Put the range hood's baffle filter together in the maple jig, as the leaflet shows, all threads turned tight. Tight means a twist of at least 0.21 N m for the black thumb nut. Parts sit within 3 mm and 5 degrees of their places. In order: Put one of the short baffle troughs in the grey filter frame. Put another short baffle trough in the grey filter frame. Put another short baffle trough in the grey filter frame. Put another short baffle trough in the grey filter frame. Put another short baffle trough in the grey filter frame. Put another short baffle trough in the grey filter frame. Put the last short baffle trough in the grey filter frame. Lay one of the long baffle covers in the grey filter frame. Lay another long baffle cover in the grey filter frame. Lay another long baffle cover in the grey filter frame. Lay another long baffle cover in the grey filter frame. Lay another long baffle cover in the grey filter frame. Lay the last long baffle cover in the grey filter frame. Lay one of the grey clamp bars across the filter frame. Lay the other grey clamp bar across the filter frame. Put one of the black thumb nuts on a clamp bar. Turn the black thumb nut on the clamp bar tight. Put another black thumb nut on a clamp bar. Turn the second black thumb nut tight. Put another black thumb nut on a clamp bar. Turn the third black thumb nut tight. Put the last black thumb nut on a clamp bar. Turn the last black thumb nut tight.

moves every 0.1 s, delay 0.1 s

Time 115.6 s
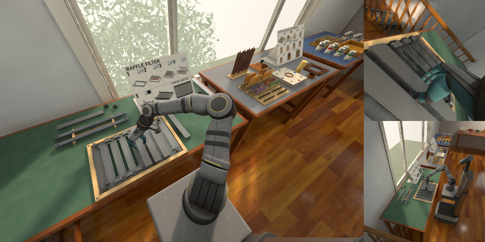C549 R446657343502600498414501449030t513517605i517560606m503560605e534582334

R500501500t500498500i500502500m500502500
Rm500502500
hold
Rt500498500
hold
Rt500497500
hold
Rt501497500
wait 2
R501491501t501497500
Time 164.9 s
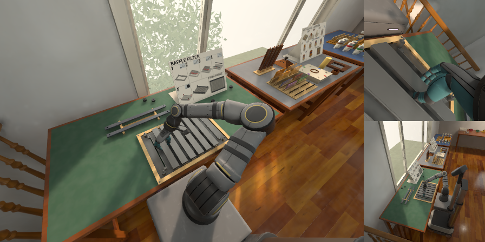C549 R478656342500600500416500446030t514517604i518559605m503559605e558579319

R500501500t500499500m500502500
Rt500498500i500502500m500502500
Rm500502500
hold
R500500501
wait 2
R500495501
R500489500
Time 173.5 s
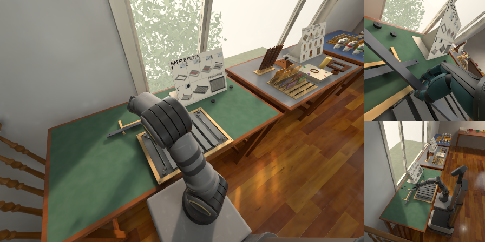C549 R470642375499600500567501574018t513522604i520552606m505553605e493556298

R554499460499555499500
R552499459499555499500
R551500458499555499500
R550500456499554499500
R550500455499554499500
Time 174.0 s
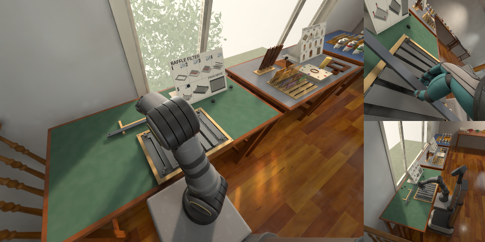C549 R493642358499600501600501503018t513522604i520552606m505553605e498553295

R549500454499554499500
R548500453498554500500
R546501454498553500500
R543502456499550500500
R537507461499544500500
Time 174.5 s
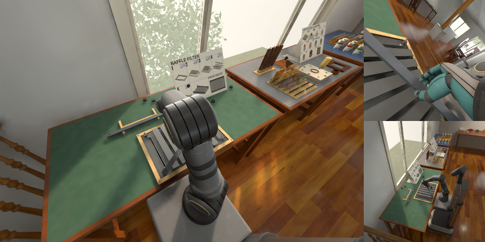C549 R510643341499600501581501441018t513522604i520552606m505553605e505551293

R530511467499537500500
R520515478499525500500
R511516488499514500500
R505512495
Rt502508499m500498500
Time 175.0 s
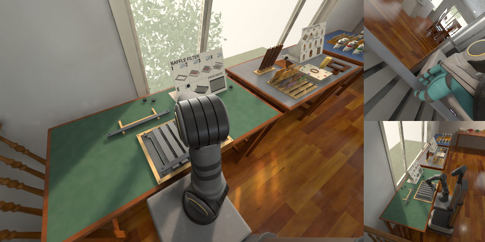C549 R519648331499600500551501414018t513522604i520552606m505553605e509550293

hold
hold
hold
hold
hold
R501500500500501499500
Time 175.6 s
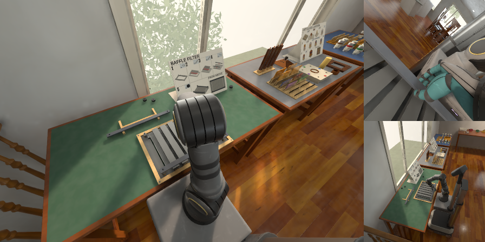C549 R519649331499600500551500414018t514522605i520553606m505553606e509550294

R501501500
R501502500
R500503500
R500504500
R500504500
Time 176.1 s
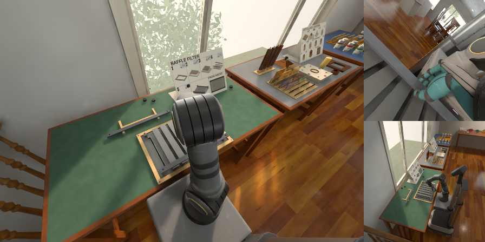C549 R520650331500600500550500414018t514522605i520553606m505553606e508550294

hold
R500502500
hold
hold
hold
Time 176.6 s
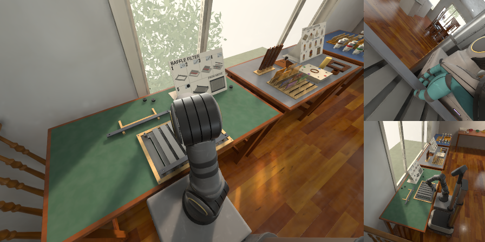C549 R520651330500600500550500414018t514522605i520553606m505553606e508551295

hold
Rt500507498
hold
hold
R500499502
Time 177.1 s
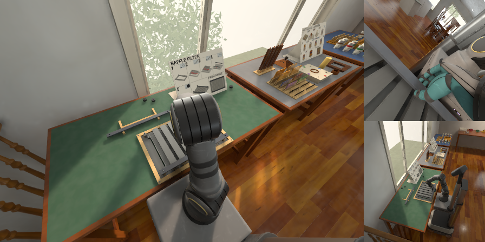C549 R520651330500600500550500414018t513522605i520553606m505553606e508551295

hold
hold
hold
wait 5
R500495501
R500491501
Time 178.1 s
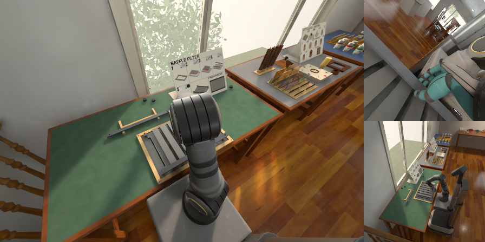C549 R520651331500600500550500414018t513522604i520553606m505553606e507551295

R500487500
R500486500
hold
hold
hold
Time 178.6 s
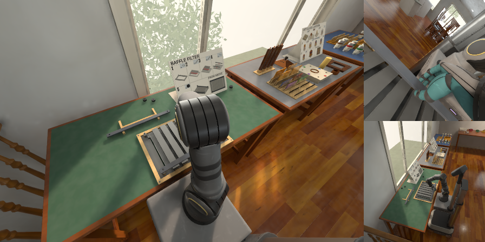C549 R520647331500600500550500414018t513522604i520553606m505553606e510549293

hold
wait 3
R501503500499500502500
R501508500499500503500
R501509500499500503500
R500508500
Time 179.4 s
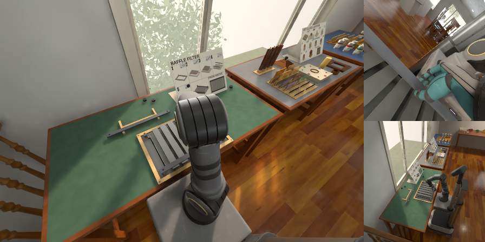C549 R520648331498600499550500414018t513522604i520553606m505553606e510550293

R500505500
R500504500
R500503501
R500502501
hold
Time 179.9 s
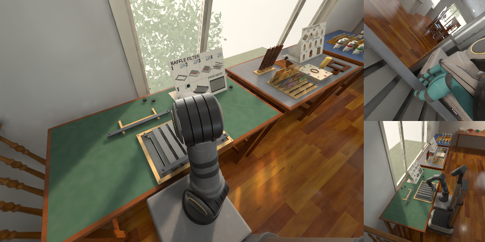C549 R520650331497600499550501414018t513522604i520553606m505553606e508550295

R500500500
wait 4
R501499500
R501499500500501500500
hold
hold
hold
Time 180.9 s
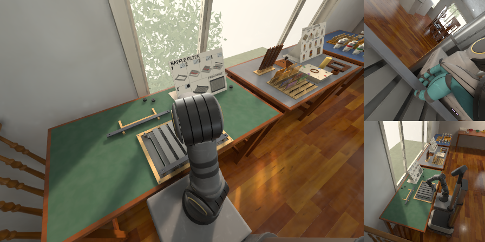C549 R520651330497600499550501413018t513522604i520553606m505553606e508550295

hold
hold
hold
R500502500
R500504501
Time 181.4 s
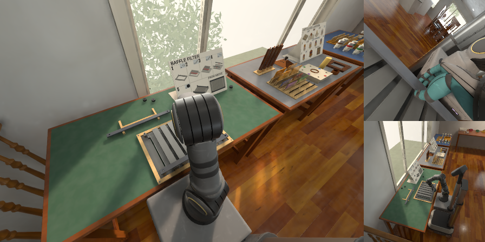C549 R520651330497600499549501413018t513522604i520553606m505553606e508550295

R500506501
R500506501
R501505501
R501504500t501505499i500496499
Rt500502500i500499500m500499500
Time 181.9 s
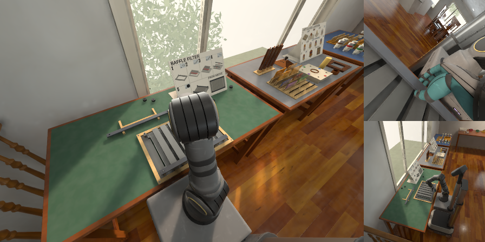C549 R520653330497600499549501413018t513522604i520553606m505553606e507551297

R500502500t500499500i500501500m500501500
Rt500499500i500501500m500502500
Rt500498500i500502500m500502500
Rt500498500i500503500m500503500
Rt500496500i499506500m500506500
Rt500497500i500506500
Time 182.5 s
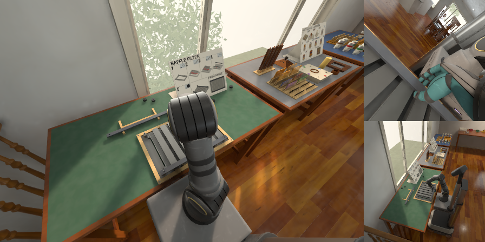C549 R520654330497600499549501413024t513519605i520556606m505557606e506551297

Rt500500499i500504499m500503499
Rt500501499
Rt500501500
hold
hold
R500491501i500499500
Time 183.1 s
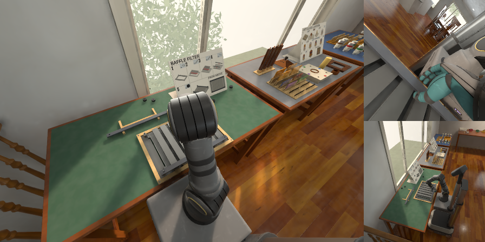C549 R520654330497600499549501413030t513518604i520561605m505561605e506551297

R499482502500498500500t500497500i500503500m500503500
R493475507500491500500
R486474515500481500500
R476480524500469500500
R468486531500460500500
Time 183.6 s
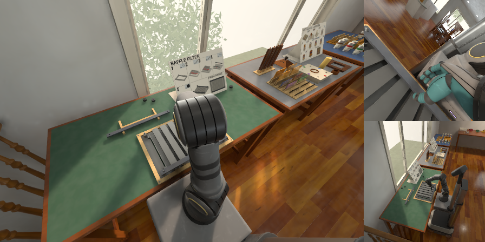C549 R517647333497600499559501420035t513516604i520564605m505563605e509550294

R462493535500453499500
R459497538501450499500
R458499538501448500500
R457499538501448500500
R456499536500448500500
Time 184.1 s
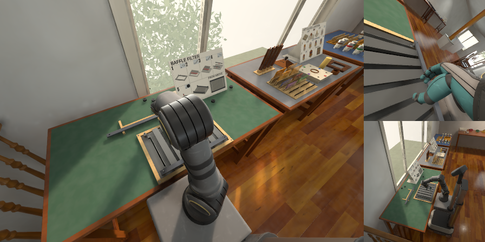C549 R503644347499600498596501472036t513515604i520564605m505563605e503551294

R455499535501448500500
R455500534501448500500
R454500533501448500500
R454500532501447500500
R453500531501447501500
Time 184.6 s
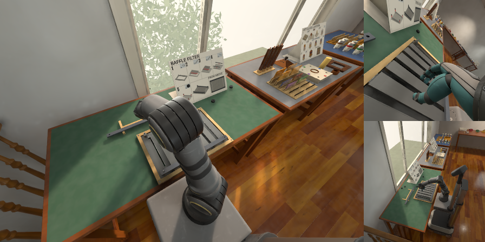C549 R483644362501600498588500548036t513515604i520564605m505563605e498553294

R452499529501447501500
R451499528501448501500
R450499526501448501500
R450499526501448501500
R450499525501448501500
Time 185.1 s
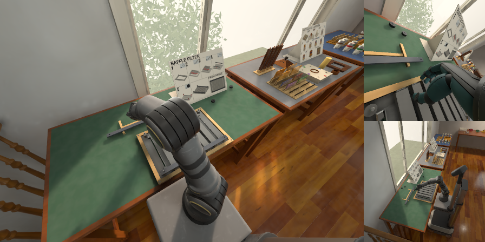C549 R466644371501600499541500591036t513515604i520564605m505563605e497554294

R450500524501448501500
R451500523501449501500
R454501521500452501500
R459503519500458502500
R466506517500465502500
